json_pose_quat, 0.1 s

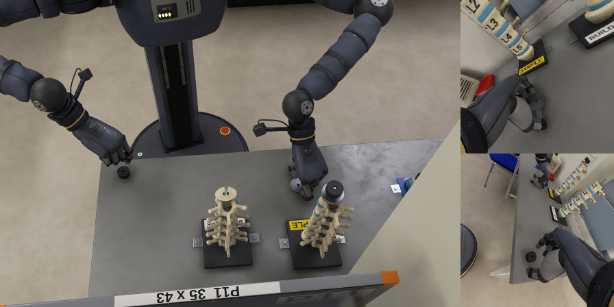R 373 -243 65, 0 0 -100, 65 76 0, 31, tips 15 15 124, 15 78 125, 6 43 74, -10 41 66, -22 39 60. L 568 173 -5, 0 0 -100, -100 0 0, 22, tips 16 -21 106, 17 -72 107, 6 -44 68, -10 -40 60, -21 -40 55. Base. Camera 1014 -174 926, -53 19 -82, 33 94 1
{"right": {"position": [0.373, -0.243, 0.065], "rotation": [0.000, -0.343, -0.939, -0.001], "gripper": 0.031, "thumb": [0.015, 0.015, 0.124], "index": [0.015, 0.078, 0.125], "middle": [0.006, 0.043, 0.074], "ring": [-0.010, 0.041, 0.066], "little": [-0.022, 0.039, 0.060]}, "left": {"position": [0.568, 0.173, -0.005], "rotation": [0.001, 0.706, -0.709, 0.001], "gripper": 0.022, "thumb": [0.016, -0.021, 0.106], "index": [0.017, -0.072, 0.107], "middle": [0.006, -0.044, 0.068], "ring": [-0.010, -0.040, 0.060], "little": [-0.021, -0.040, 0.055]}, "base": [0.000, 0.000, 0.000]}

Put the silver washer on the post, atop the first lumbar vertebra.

{"right": {"position": [0.373, -0.243, 0.064], "thumb": [0.016, 0.015, 0.124], "ring": [-0.010, 0.041, 0.065], "little": [-0.021, 0.039, 0.060]}, "left": {"position": [0.568, 0.171, 0.007], "rotation": [0.001, 0.706, -0.709, 0.000], "gripper": 0.007, "thumb": [0.016, -0.025, 0.105], "index": [0.017, -0.067, 0.106], "middle": [0.006, -0.044, 0.065], "ring": [-0.010, -0.040, 0.058], "little": [-0.021, -0.040, 0.053]}}
